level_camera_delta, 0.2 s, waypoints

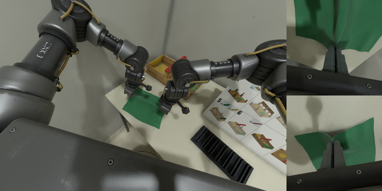R 117 540 281, -7 99 8, -51 3 -86, 3. L -69 541 388, -15 98 14, -51 4 -86, 2. Head 15 55. Camera 594, 0 82 57, 100 0 0

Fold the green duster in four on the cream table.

R504465518503487498497 L492465492503486499498
